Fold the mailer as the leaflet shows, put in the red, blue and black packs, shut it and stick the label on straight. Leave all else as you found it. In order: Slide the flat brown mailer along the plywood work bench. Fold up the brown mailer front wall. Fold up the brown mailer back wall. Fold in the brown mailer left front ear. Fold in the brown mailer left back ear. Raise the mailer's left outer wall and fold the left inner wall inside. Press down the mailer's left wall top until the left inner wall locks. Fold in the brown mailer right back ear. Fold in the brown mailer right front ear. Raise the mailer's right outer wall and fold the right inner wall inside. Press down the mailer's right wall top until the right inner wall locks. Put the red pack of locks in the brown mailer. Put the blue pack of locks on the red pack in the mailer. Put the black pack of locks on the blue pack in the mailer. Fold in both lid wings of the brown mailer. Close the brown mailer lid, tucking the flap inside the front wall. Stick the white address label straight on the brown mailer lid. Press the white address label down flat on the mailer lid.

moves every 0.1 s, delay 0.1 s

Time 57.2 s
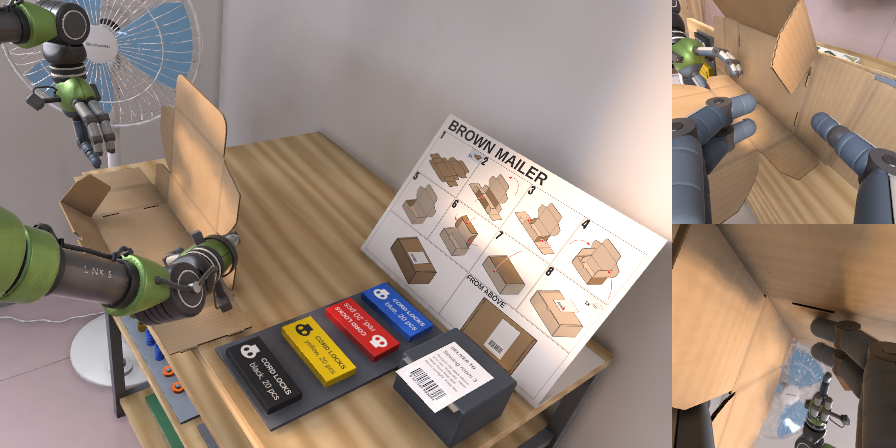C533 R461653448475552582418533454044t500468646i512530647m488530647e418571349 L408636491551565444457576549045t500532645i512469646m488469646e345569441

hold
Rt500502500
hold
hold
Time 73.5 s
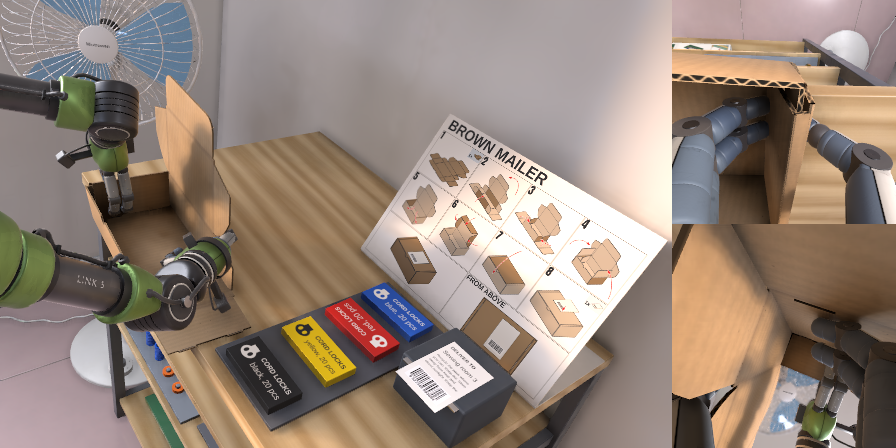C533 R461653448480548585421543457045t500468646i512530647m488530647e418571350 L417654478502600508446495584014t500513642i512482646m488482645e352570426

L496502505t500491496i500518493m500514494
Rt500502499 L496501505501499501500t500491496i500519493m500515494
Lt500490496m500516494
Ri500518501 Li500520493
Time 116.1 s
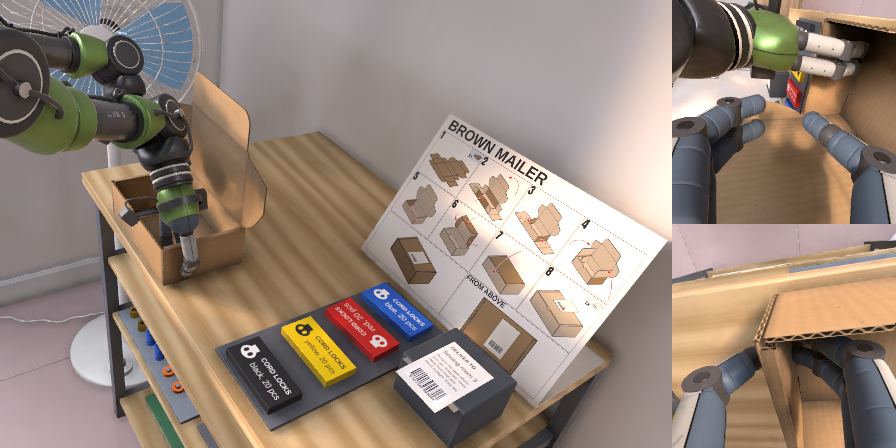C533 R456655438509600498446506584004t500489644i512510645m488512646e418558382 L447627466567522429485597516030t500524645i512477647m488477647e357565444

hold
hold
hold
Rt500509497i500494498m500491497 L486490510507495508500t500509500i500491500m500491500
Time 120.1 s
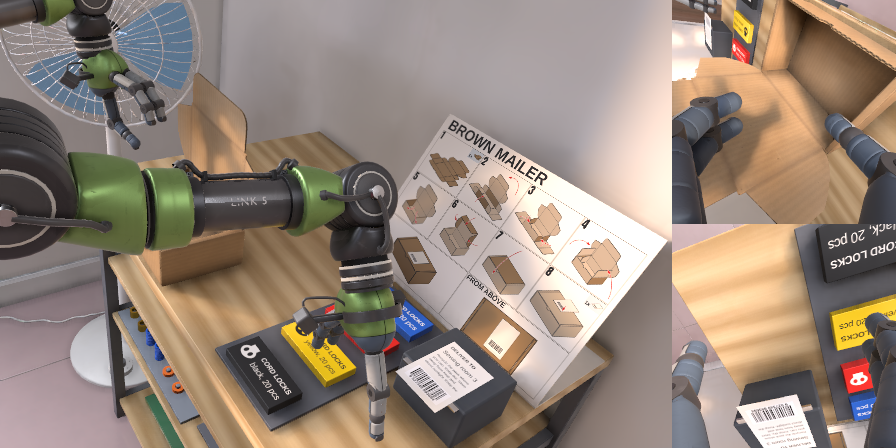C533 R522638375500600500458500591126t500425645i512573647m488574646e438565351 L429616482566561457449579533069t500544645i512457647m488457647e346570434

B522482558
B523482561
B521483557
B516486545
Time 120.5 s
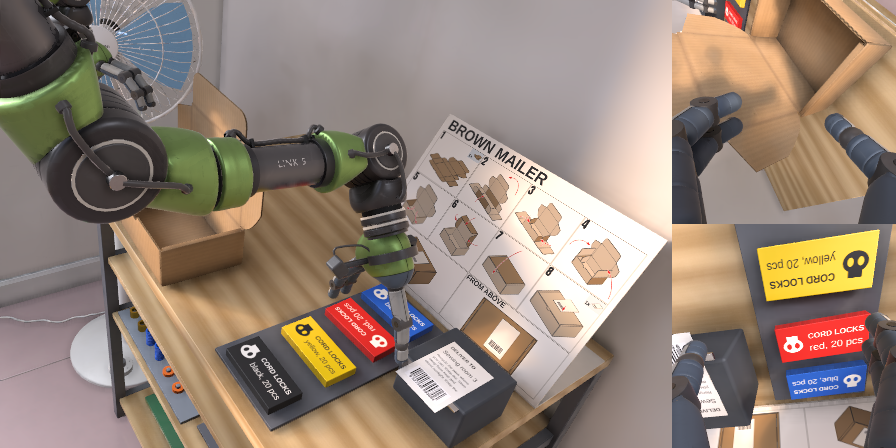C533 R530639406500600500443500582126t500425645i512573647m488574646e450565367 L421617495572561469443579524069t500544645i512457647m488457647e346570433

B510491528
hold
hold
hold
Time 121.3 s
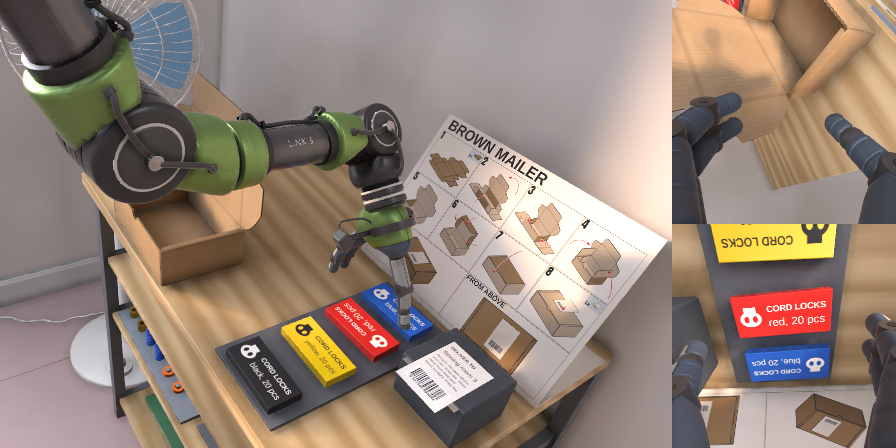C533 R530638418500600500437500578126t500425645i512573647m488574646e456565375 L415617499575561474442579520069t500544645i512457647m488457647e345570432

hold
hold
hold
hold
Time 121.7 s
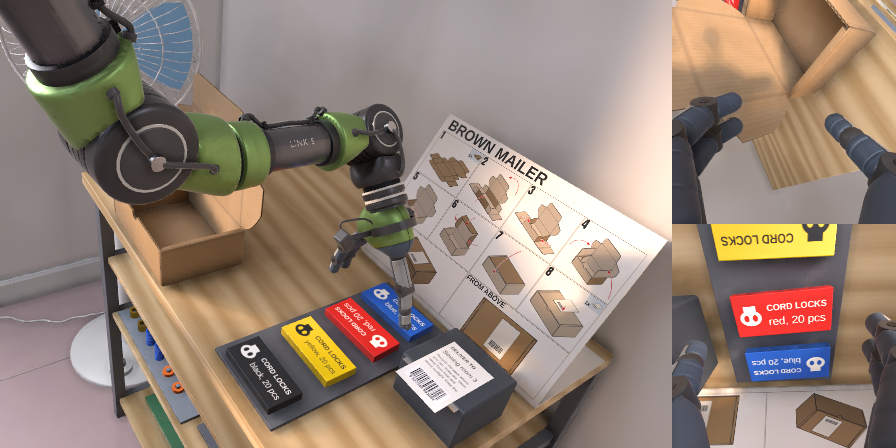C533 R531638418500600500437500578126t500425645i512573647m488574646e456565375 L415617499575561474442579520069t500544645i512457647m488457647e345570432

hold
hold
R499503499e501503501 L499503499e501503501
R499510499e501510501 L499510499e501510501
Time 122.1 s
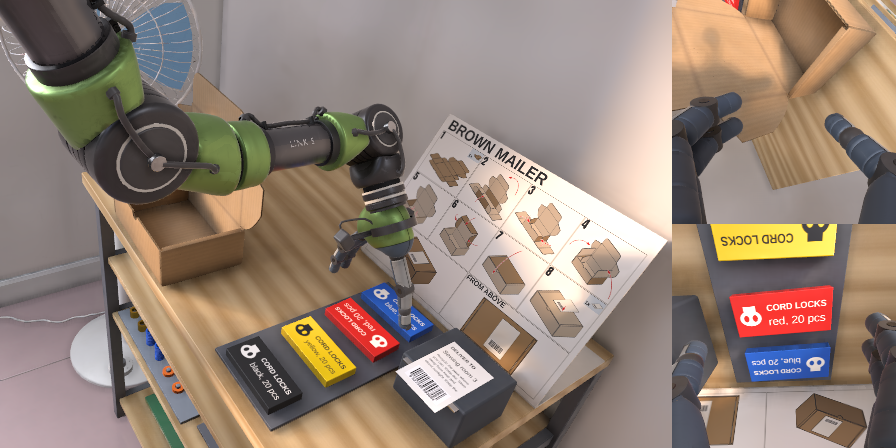C533 R531639418500600500437500578126t500425645i512573647m488574646e456565375 L415617499575561474442579520069t500544645i512457647m488457647e345570432

R499517499e501518501 L499517499e501518501
R499520499e501521501 L499521499e501522501
R500517500e501518501 L500517499e501519501
hold
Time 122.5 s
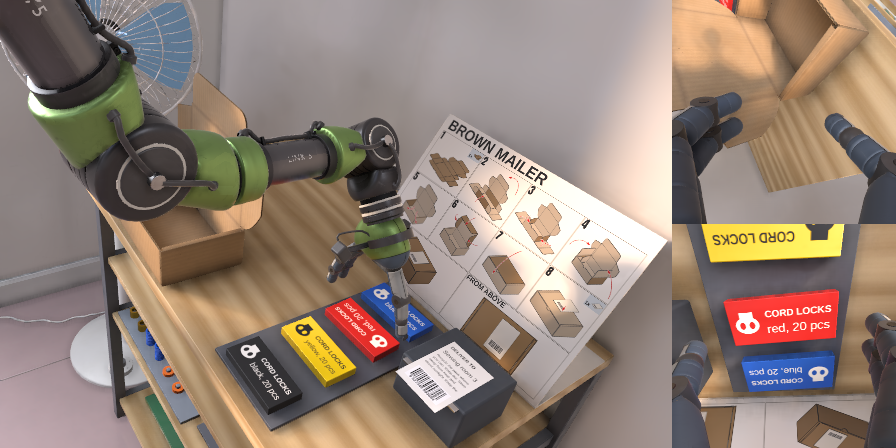C533 R530644418500600500437500578126t500425645i512573647m488574646e456570375 L415623499575561474442579520069t500544645i512457647m488457647e345575432

L499503499
R499500499
hold
hold
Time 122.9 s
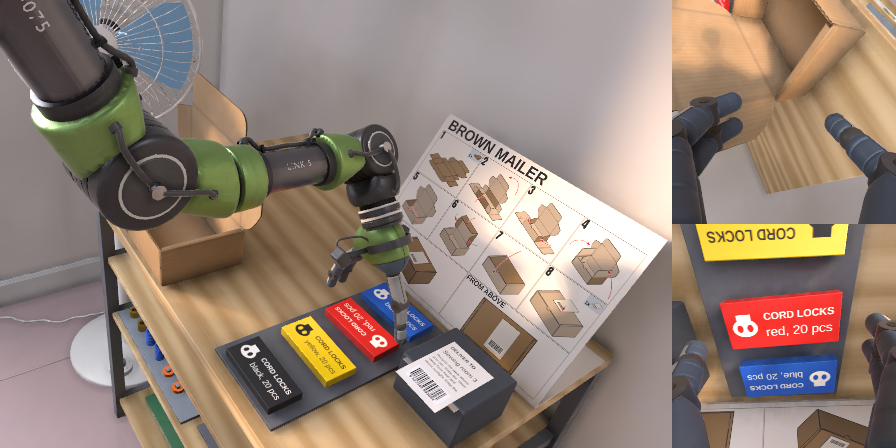C533 R531646418500600500437500578126t500425645i512573647m488574646e456573375 L415624499575561474442579520069t500544645i512457647m488457647e345578432

hold
R499513497
R498526495500501500500
R498530495
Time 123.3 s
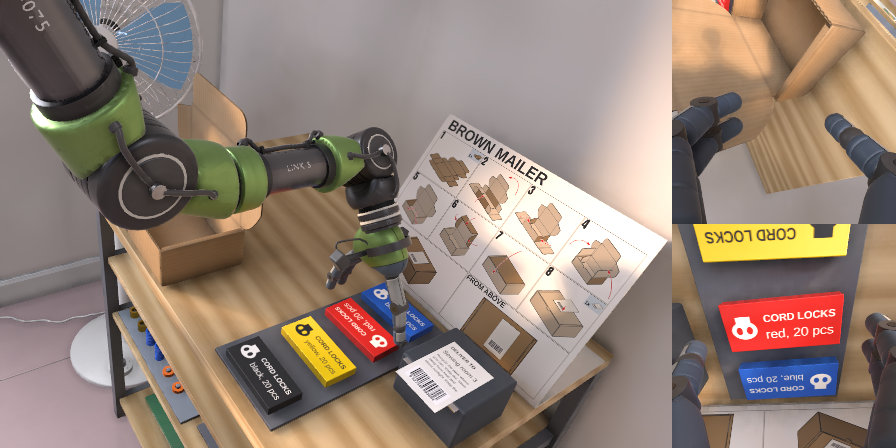C533 R530648417500600500437500578126t500425645i512573647m488574646e456573375 L415624499575561474442579520069t500544645i512457647m488457647e345578432

R499523497
hold
R499505499
hold
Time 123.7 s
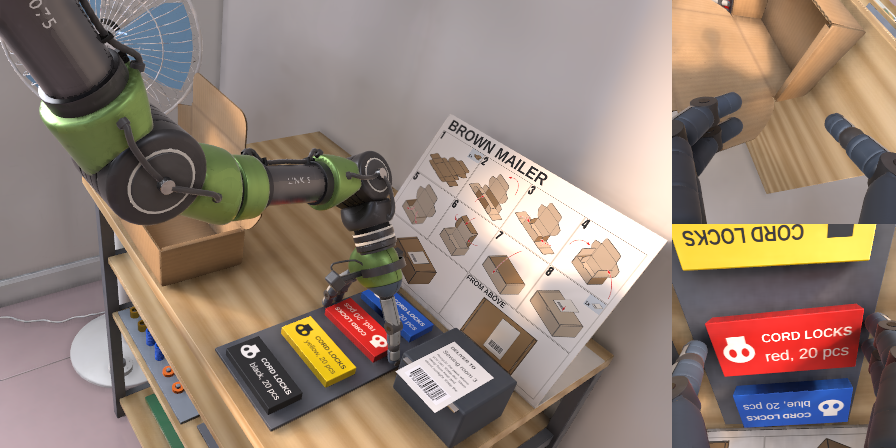C533 R530656417500600500438500578126t500425645i512573647m488574646e457572377 L415624499575561474442579520069t500544645i512457647m488457647e345578432

Rt500505500i500496500m500495500
Rt500512500i500489500m500488500
Rt500504502i500497501m500497501
Rt500502500i500499500m500499500
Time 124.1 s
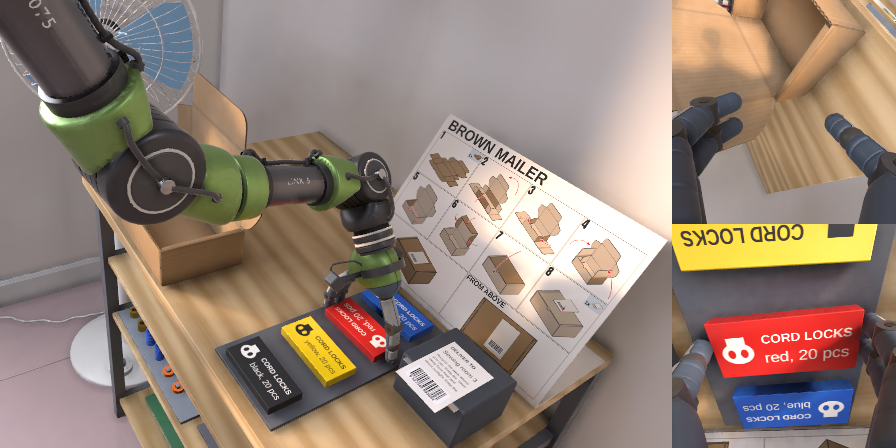C533 R530656417500600500438500578118t500432646i512567647m488567647e457572377 L415624499575561474442579520069t500544645i512457647m488457647e345578432

Rt500502501i500499501m500498501
Rt500508501i500494501m500493501
Rt500511502i500491502m500491502
Rt500511502
Rm500492502
hold
Rt500508502m500491502
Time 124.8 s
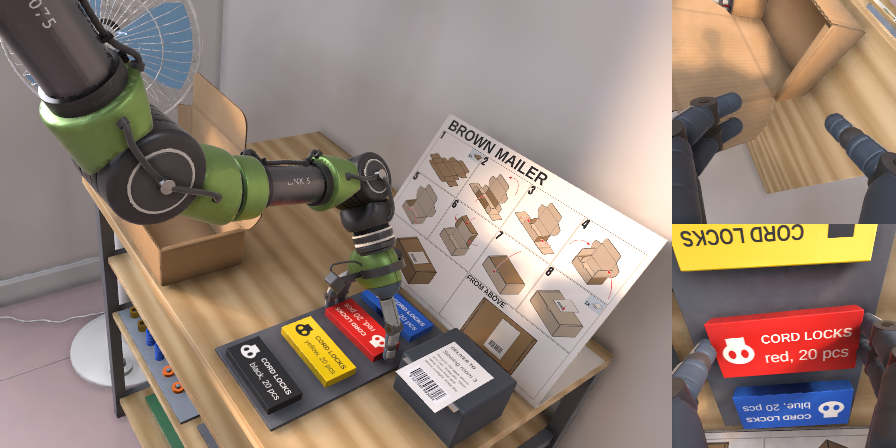C533 R530656417500600500438500578115t500434646i512566647m488566647e457572377 L415624499575561474442579520069t500544645i512457647m488457647e345578432

Ri500492502
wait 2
R498484501
R494468500
R476454492
R455450481
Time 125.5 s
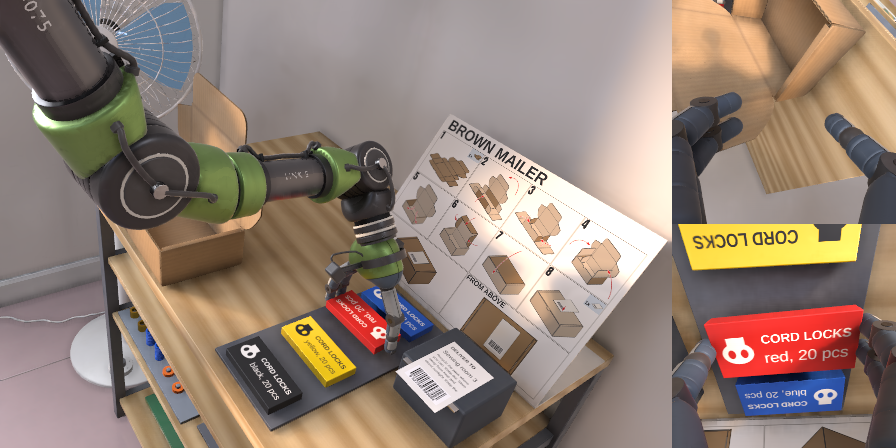C533 R529650417500600500438500578115t500434646i512566648m488566647e456572376 L415624499575561474442579520069t500544645i512457647m488457647e345578432

R432460471502498499500 L499499499
R418474467504496498500
R409487467507494497500
R409493474509492496500
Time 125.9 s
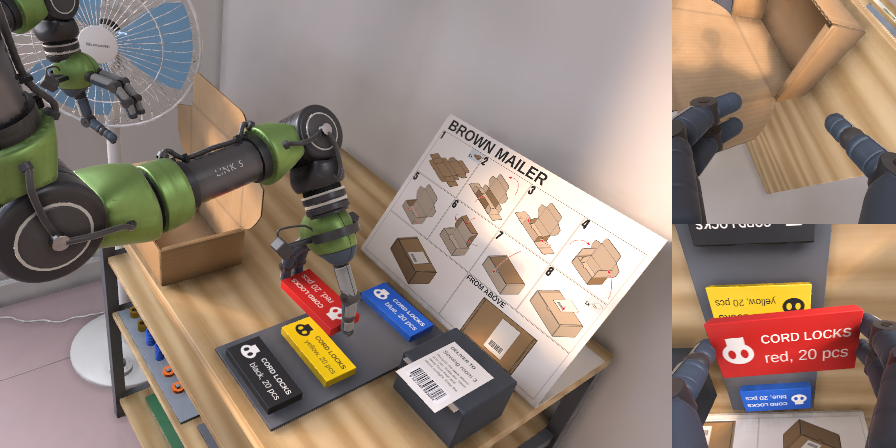C533 R507638409502600503436499577115t500434646i512566648m488566647e438580361 L415624499575561474442579520069t500544645i512457647m488457647e345578432

R422494491510492496500
R438494513510493497500
R450493537510495499500
R453493554510496500500
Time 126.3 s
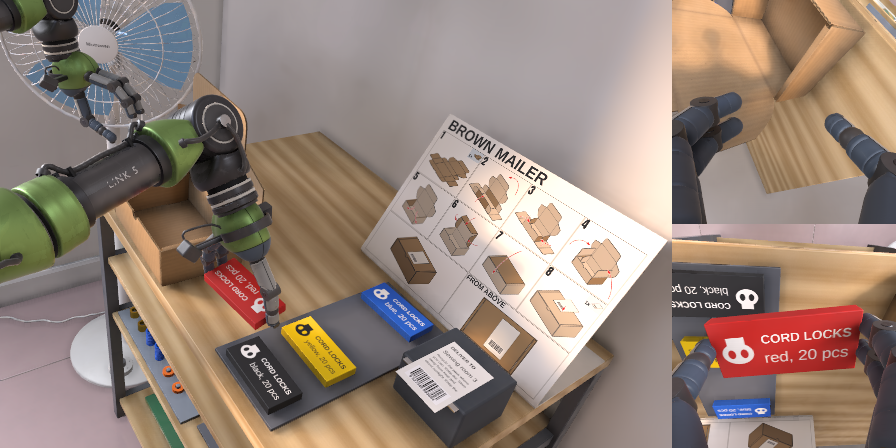C533 R482635408507599514429495571115t500434646i512566648m488566647e420580340 L415624499575561474442579520069t500544645i512457647m488457647e345578432

R452492566509496501500
R450492571508497501500
R451493569506498501500
R454496565505500500500
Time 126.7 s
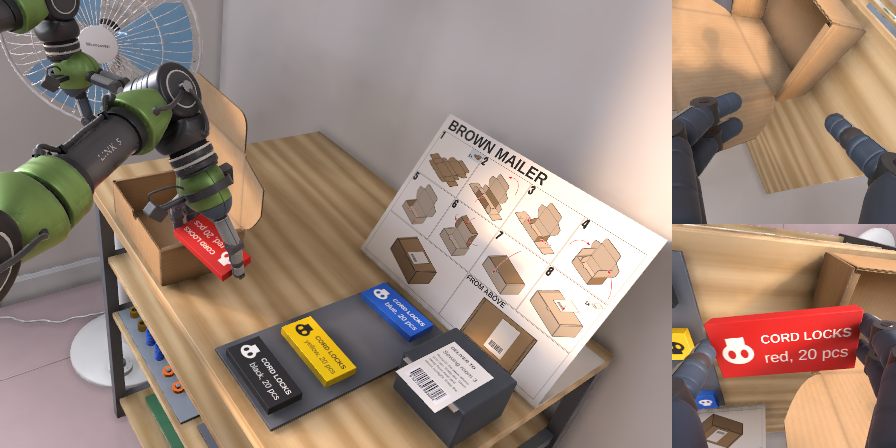C533 R467633431507597524427489567115t500434646i512566648m488566647e425581344 L415624499575561474442579520069t500544645i512457647m488457647e345578432

R459501561503503500500
R464505557502506500500
R470509551501510501500
R476514543498512502500
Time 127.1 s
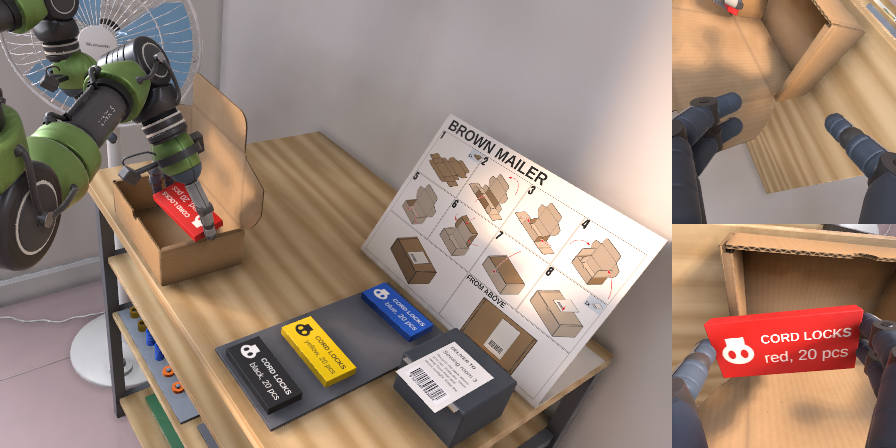C533 R454634452509596527430487570115t500434646i512566648m488566647e428580361 L415624499575561474442579520069t500544645i512457647m488457647e345578432

R485525534491513504500
R493537525483512506500
R498545515480508508500
R501546508482505509500
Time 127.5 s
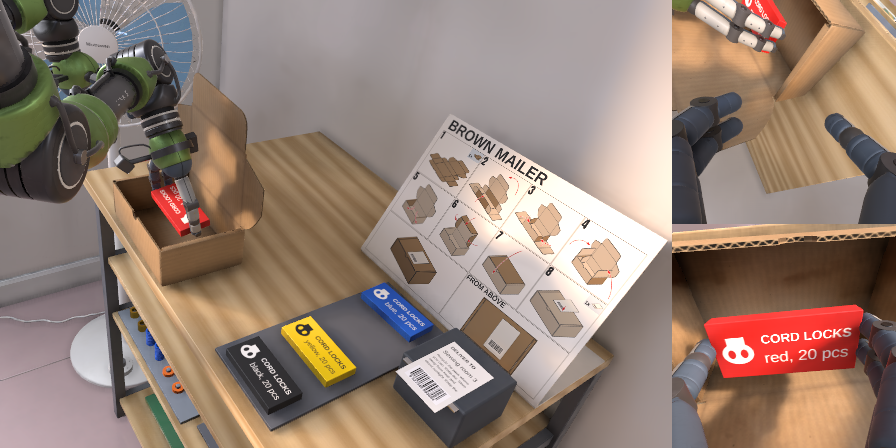C533 R449643463507599513441493580115t500434646i512566648m488566647e428575381 L415624499575561474442579520069t500544645i512457647m488457647e345578432

R502537501488502507500
R501525498t500507501i500495501m500494501
R500513496t500502500i500498500m500498500
Rt500499500i500501500m500501500
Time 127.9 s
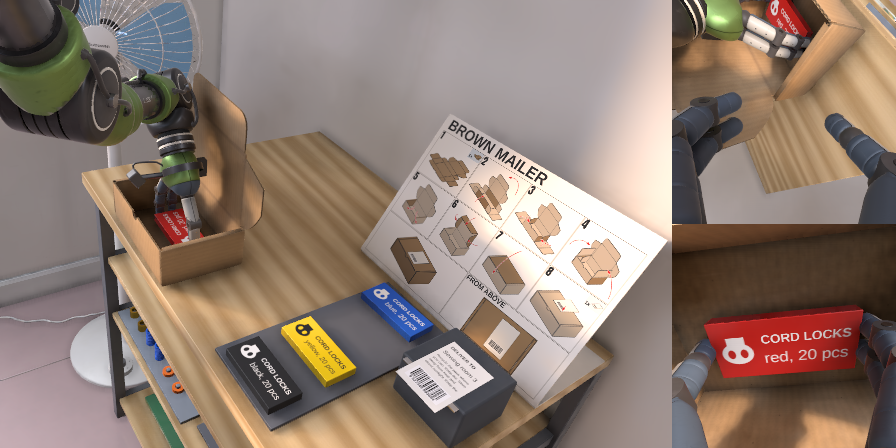C533 R449656465500600500444500583115t500434646i512566648m488566647e431567399 L415624499575561474442579520069t500544645i512457647m488457647e345578432

R500501498t500498500i500502500m500502500
Rt500497501i500503501m500503501
Rt500496501i500504501m500504501
Rt500495500i500504500m500504500
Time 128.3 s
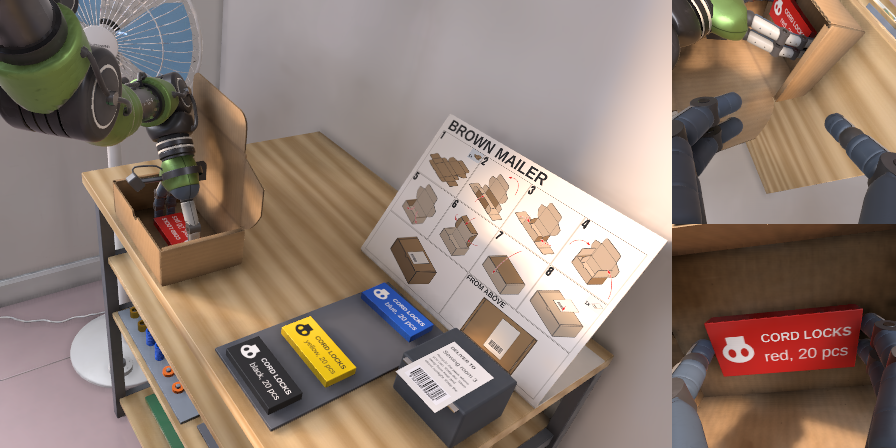C533 R449656464500600500444500583122t500431646i512570647m488570647e431567400 L415624499575561474442579520069t500544645i512457647m488457647e345578432

Rt500496499i500503499m500503499
Rt500497499
hold
Rm500501500
Ri500501500
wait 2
R500480498502499499500
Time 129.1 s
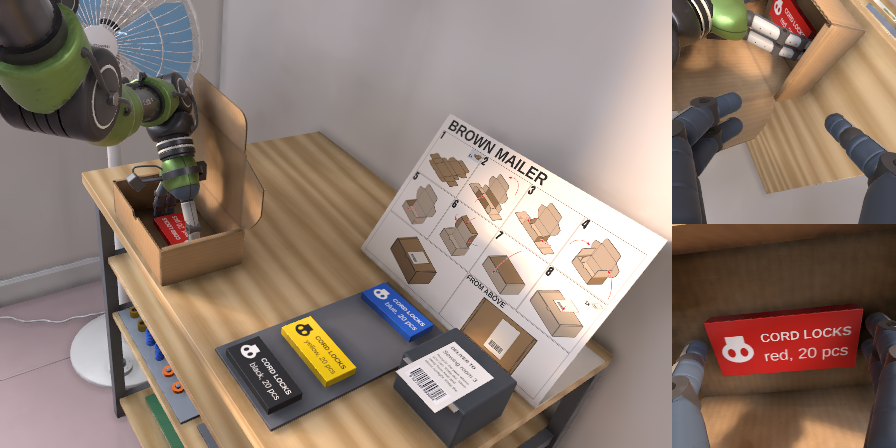C533 R449657464500600500444500583126t500425645i512574647m488574647e431567399 L415624499575561474442579520069t500544645i512457647m488457647e345578432

R500461497506499497500
R499450492513496494500
R499451486520493492500
R502456477522491492500
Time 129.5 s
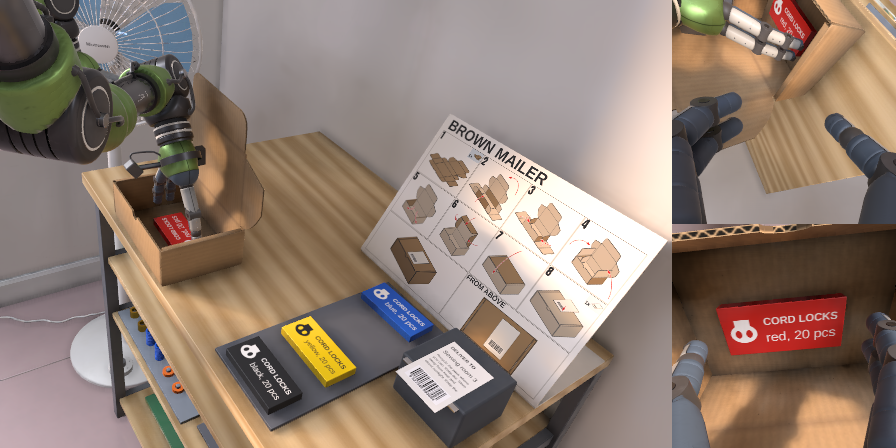C533 R449647464503600506442497581126t500425645i512574647m488574647e430572391 L415624499575561474442579520069t500544645i512457647m488457647e345578432

R511465466516488494500
R522475454508487497500
R532485443502488499500
R540493434499491500500
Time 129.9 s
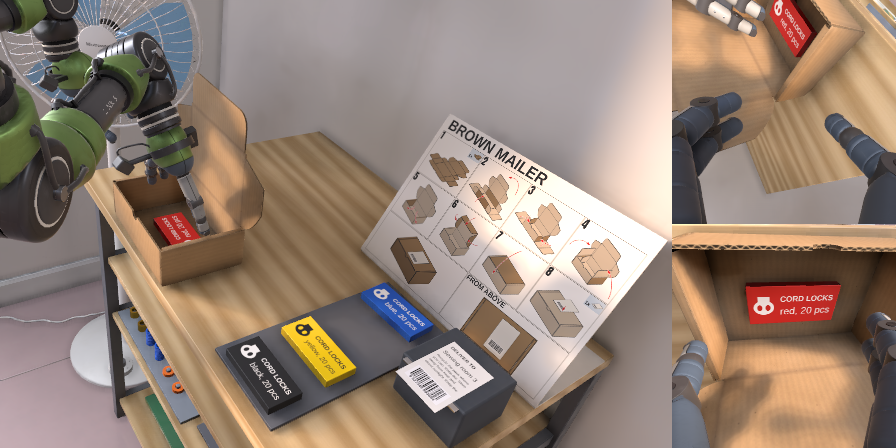C533 R452634455508596526432486572126t500425645i512574647m488574647e428579367 L415624499575561474442579520069t500544645i512457647m488457647e345578432

R545499428497496500500
R548503424495499500500
R550507423493502500500
R549508426491503500500
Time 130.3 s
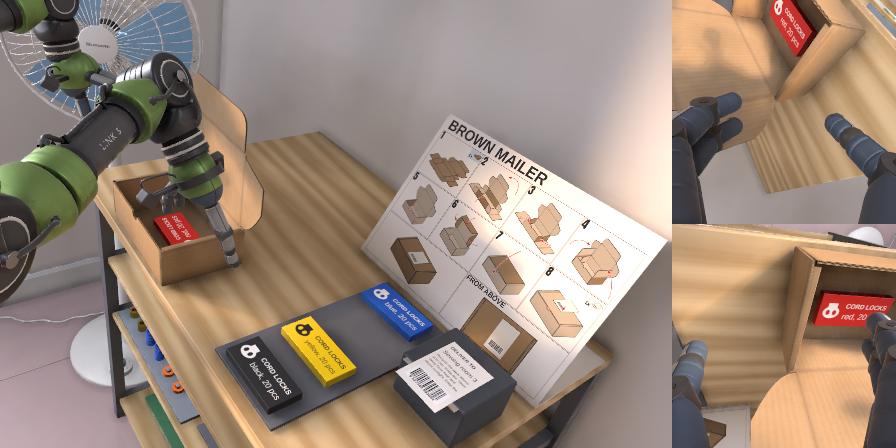C533 R466633431505597525427487567126t500425645i512574647m488574647e426581347 L415624499575561474442579520069t500544645i512457647m488457647e345578432

R545508435491504499500
R542507450492504498500
R545505470494505498500
R554503492495506498500
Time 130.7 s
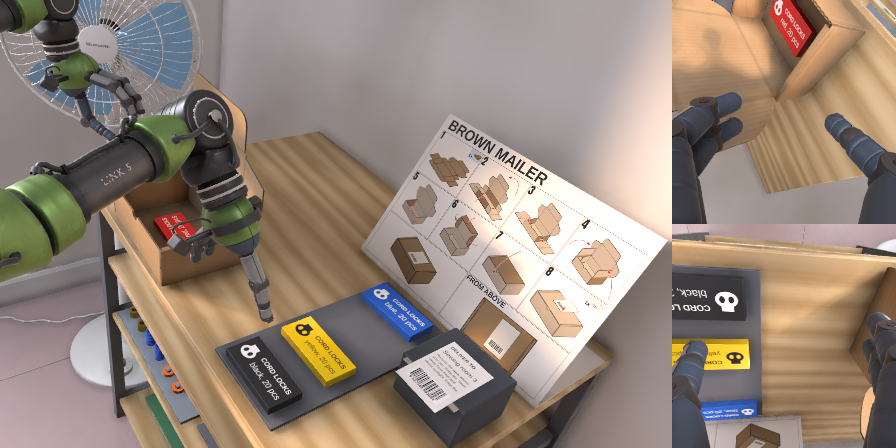C533 R481636408505599515429493570126t500425645i512574647m488574647e420580339 L415624499575561474442579520069t500544645i512457647m488457647e345578432

R569501513497506498500
R582501529497506498500
R592500539497506498500
R593499542498506498500
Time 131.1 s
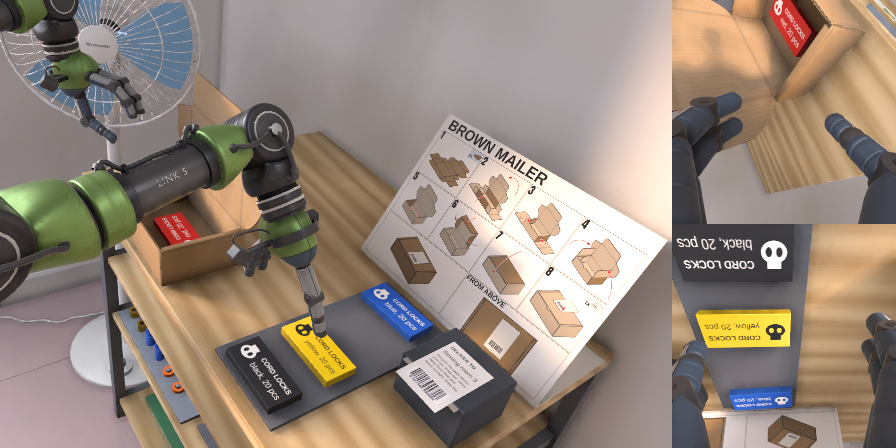C533 R503637409507599511434497575126t500425645i512574647m488574647e429581352 L415624499575561474442579520069t500544645i512457647m488457647e345578432

R588499539499505499500
R577505532499503499500
R564521524
R547530515
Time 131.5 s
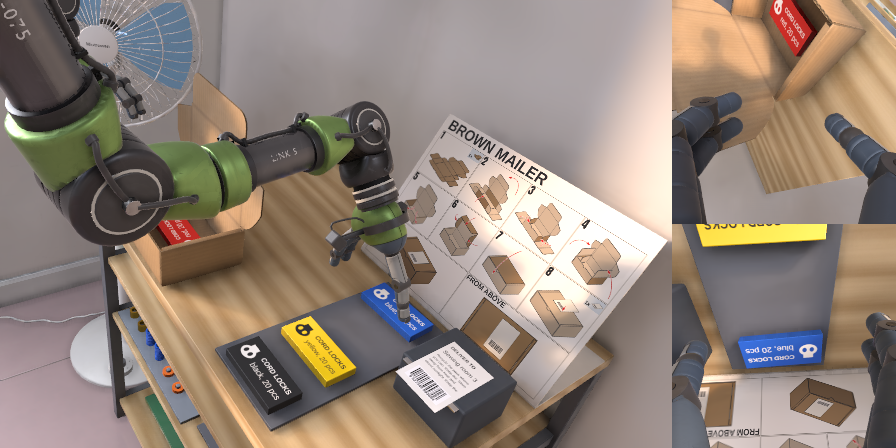C533 R534638421508599508438499579126t500425645i512574647m488574647e453574374 L415624499575561474442579520069t500544645i512457647m488457647e345578432

R527524507
hold
hold
hold
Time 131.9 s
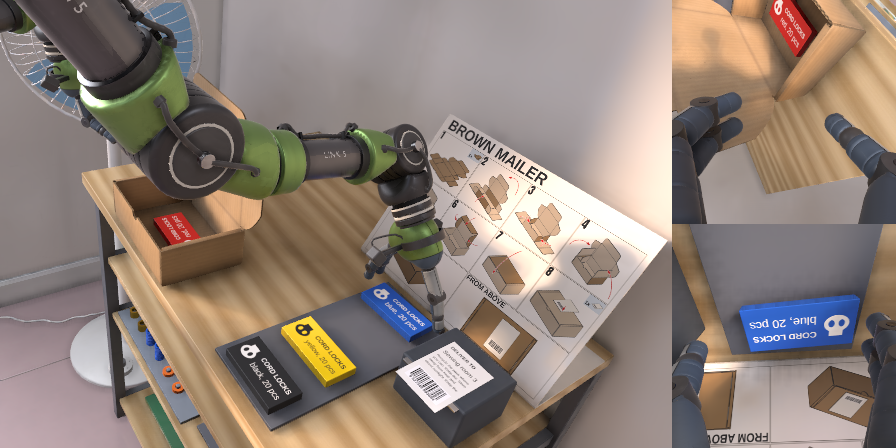C533 R546646425509599507438500579126t500425645i512574647m488574647e466566382 L415624499575561474442579520069t500544645i512457647m488457647e345578432

hold
hold
R499500500
R498505503
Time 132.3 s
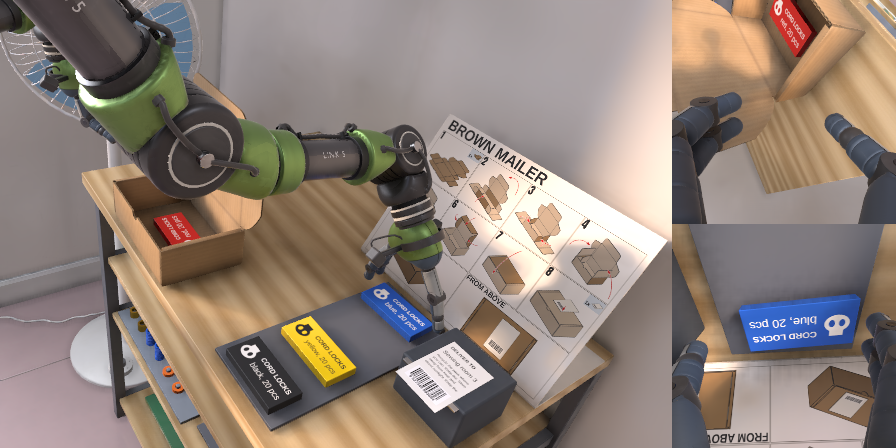C533 R546646425509599507438500579126t500425645i512574647m488574647e466566382 L415624499575561474442579520069t500544645i512457647m488457647e345578432

R497517510
R496526514500499500500
R497526511
R497519505
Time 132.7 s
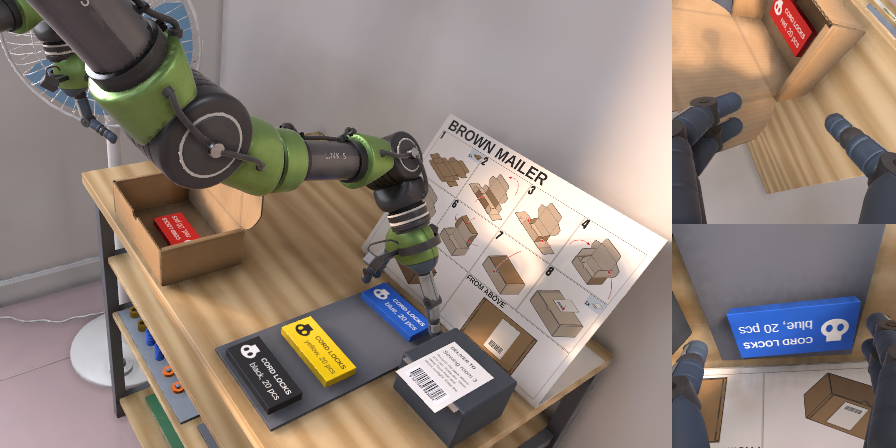C533 R546651428509599507438500579126t500425645i512574647m488574647e468563385 L415624499575561474442579520069t500544645i512457647m488457647e345578432

R498510501
hold
hold
Rt500507500i500493500m500493500
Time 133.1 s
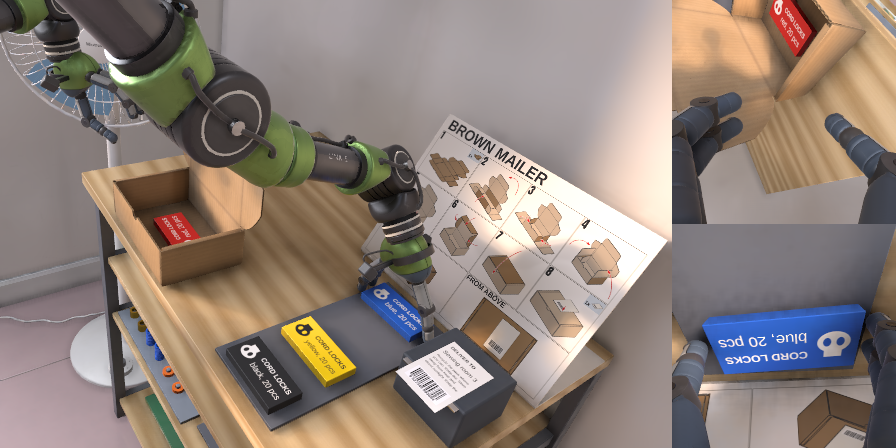C533 R545656429509599507438500578126t500425645i512574647m488574647e471560389 L415624499575561474442579520069t500544645i512457647m488457647e345578432

Rt500510501i500492501
Rt500504502i500497501m500498501
Rt500502499i500498499m500498499
Rt500501500i500499500m500499500
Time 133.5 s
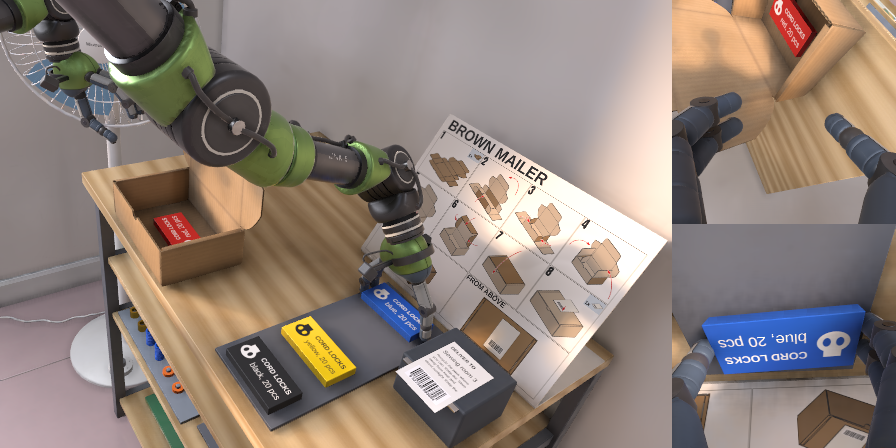C533 R545656429509599507438500578119t500432646i512568647m488568647e471560389 L415624499575561474442579520069t500544645i512457647m488457647e345578432

Rt500506501i500496501m500494501
Rt500510502i500494502m500493502
Rt500510502i500493502m500492502
Ri500493502
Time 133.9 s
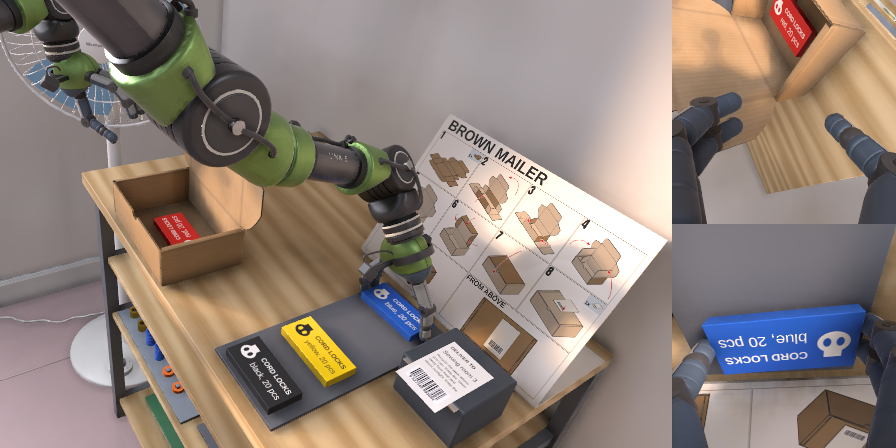C533 R545656429509599507438500578116t500434646i512567648m488567647e471560389 L415624499575561474442579520069t500544645i512457647m488457647e345578432

Rt500508502i500492502m500491502
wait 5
R498498499
hold
hold
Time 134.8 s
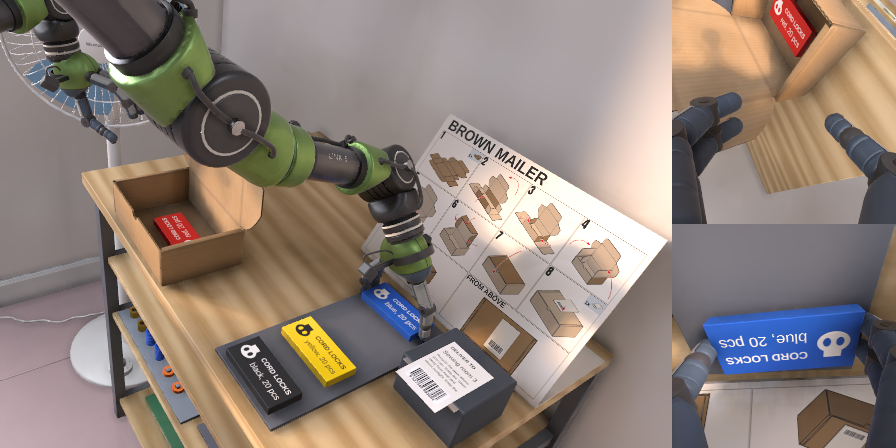C533 R545656429509599507438500578115t500434646i512567648m488566647e471560389 L415624499575561474442579520069t500544645i512457647m488457647e345578432

hold
R498484501
R494469501
R481458494
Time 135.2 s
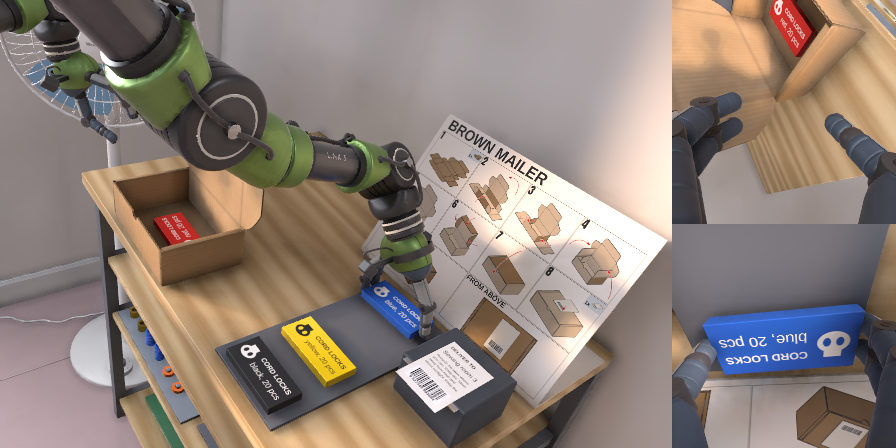C533 R545653430509599507438500578115t500434646i512566648m488566647e470561388 L415624499575561474442579520069t500544645i512457647m488457647e345578432

R466455485
R449461476501499500500
R434472468
R421485460501498501500
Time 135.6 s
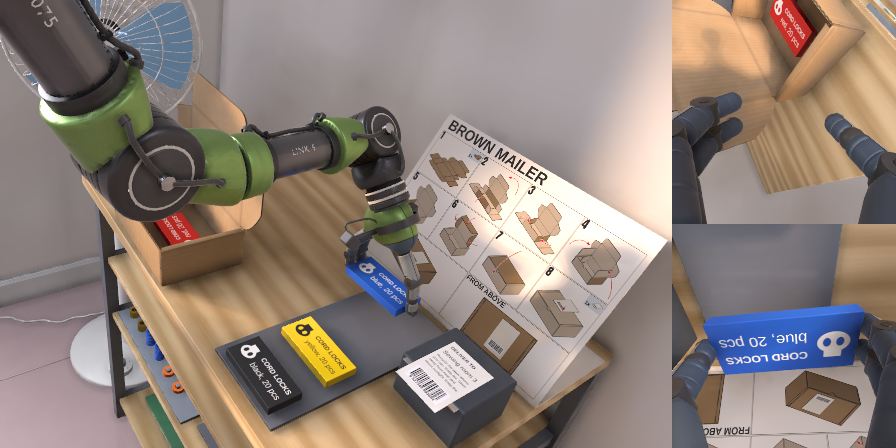C533 R533640425510599508437500578115t500434646i512566648m488566647e457572378 L415624499575561474442579520069t500544645i512457647m488457647e345578432

R410493453501496501500
R406496451501495501500
R408497454502494502500
R419497466503494502500
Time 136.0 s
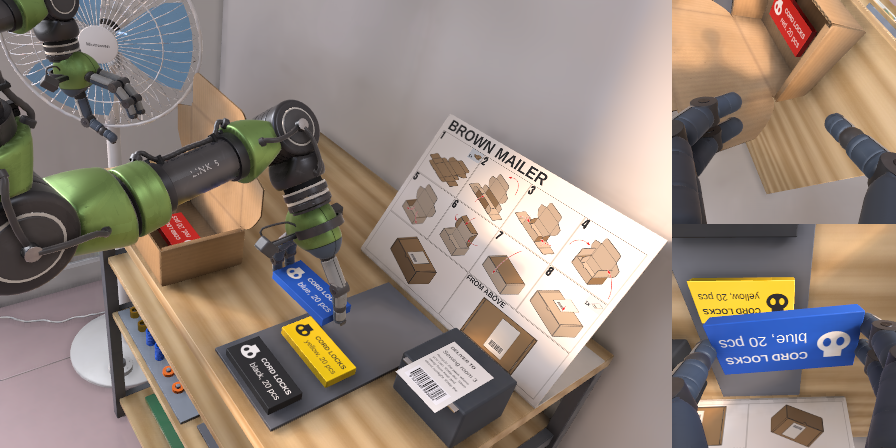C533 R503637411509599510434499575115t500434646i512566648m488566647e433581357 L415624499575561474442579520069t500544645i512457647m488457647e345578432

R437497484503494502500
R451496506504495502500
R458495529505496502500
R457493549507496501500
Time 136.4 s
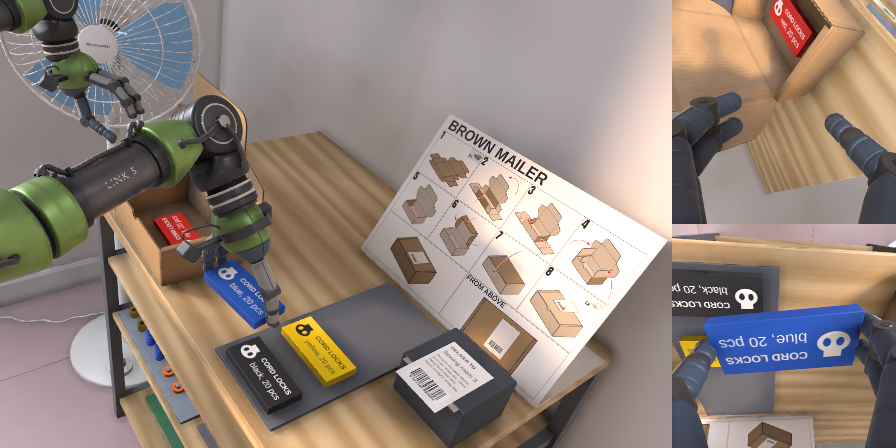C533 R482635408507599515429495571115t500434646i512566648m488566647e420580340 L415624499575561474442579520069t500544645i512457647m488457647e345578432

R452491564509496500500
R449491570509497500500
R450493571507498500500
R454496567505500500500
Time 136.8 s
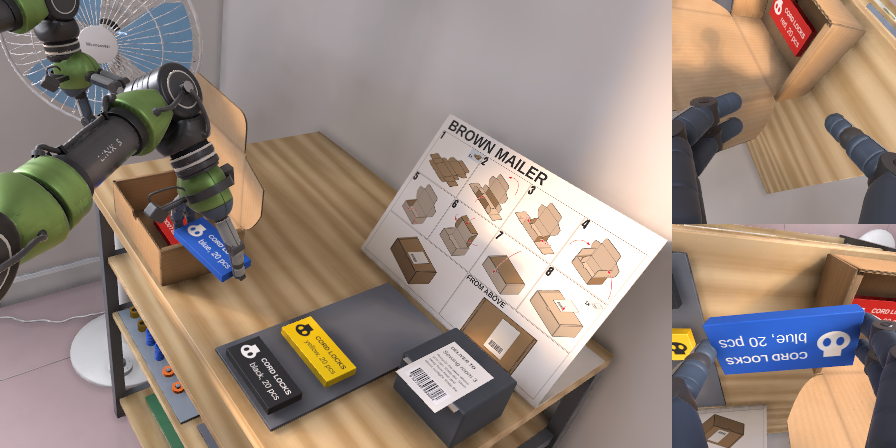C533 R467633430507597524427489567115t500434646i512566648m488566647e425581344 L415624499575561474442579520069t500544645i512457647m488457647e345578432

R458500563503503500500
R464504557502506501500t500509502i500494501
R469508551501510501500
R476514543498512502500
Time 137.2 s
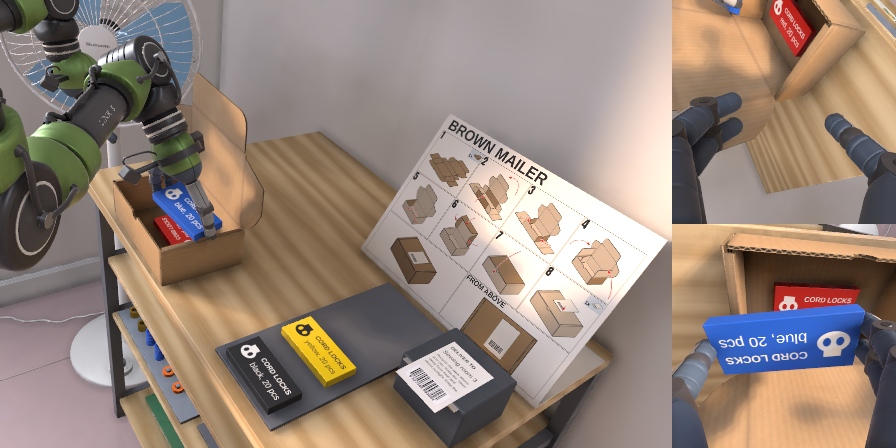C533 R454633451508596526429487570115t500434646i512566648m488566647e428580361 L415624499575561474442579520069t500544645i512457647m488457647e345578432

R483522535492514503500
R491530525488512504500
R497538515487509502500
R501539506490505501500
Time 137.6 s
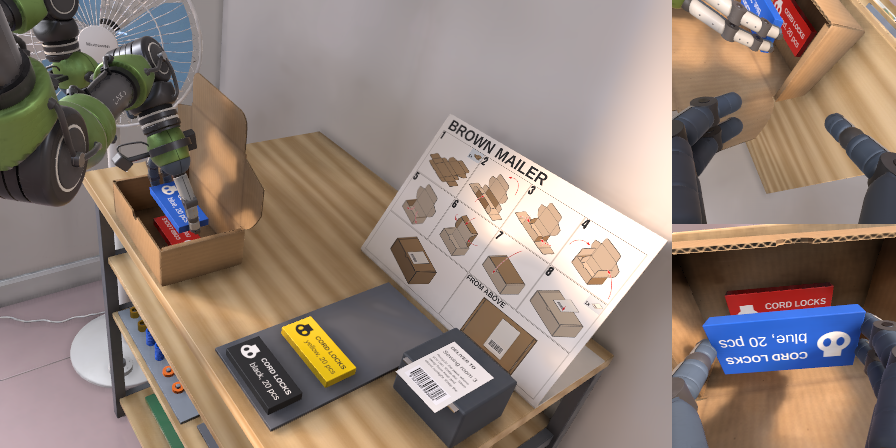C533 R448642463509598516441492580115t500434646i512566647m488566647e428576380 L415624499575561474442579520069t500544645i512457647m488457647e345578432

R501532500
R500521498498500500500t500505501i500497501m500496501
Rt500501500i500499500m500499500
R500503498t500499500i500501500m500501500
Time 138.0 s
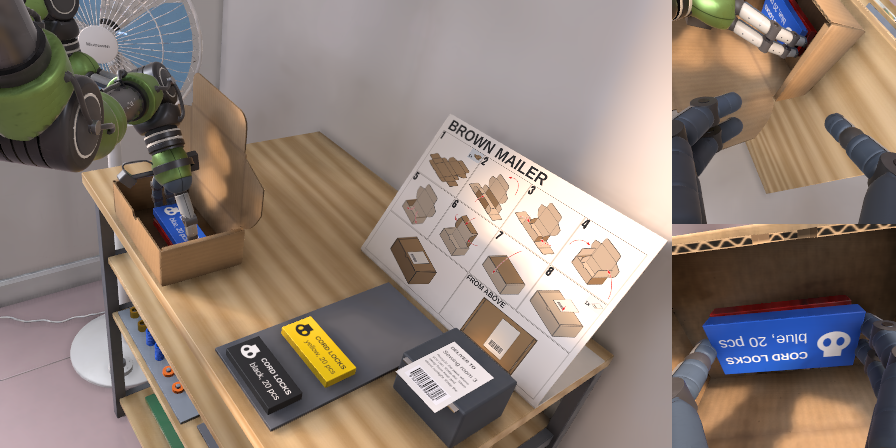C533 R449652464509599509443498582115t500434646i512567647m488566647e429572391 L415624499575561474442579520069t500544645i512457647m488457647e345578432

Rt500497500i500503500m500503500
Rt500496501i500504501m500504501
Rt500494500i500504500m500504500
Ri500503500m500503500
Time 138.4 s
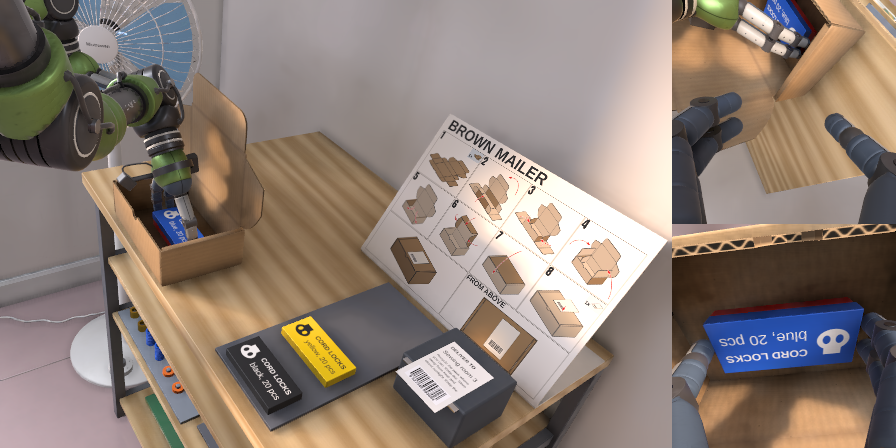C533 R449653464509599509443498582124t500430646i512571647m488571647e429571391 L415624499575561474442579520069t500544645i512457647m488457647e345578432

Rt500497499i500502499m500502499
Rt500498499
hold
Rt500499500m500501500
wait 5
R501500499
hold
hold
hold
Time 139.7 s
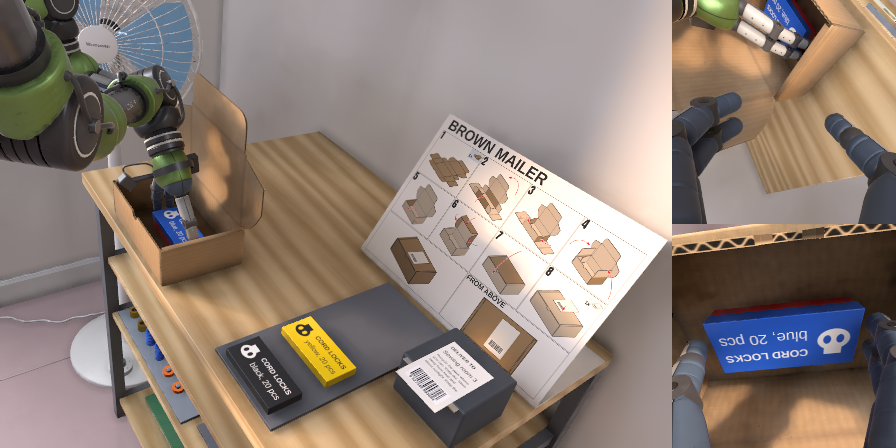C533 R449653464509599509443498582126t500425646i512574647m488574647e429571391 L415624499575561474442579520069t500544645i512457647m488457647e345578432

R500478497504499499500
R501457493508496499500
R504447482512491498500
R509451469514487498500
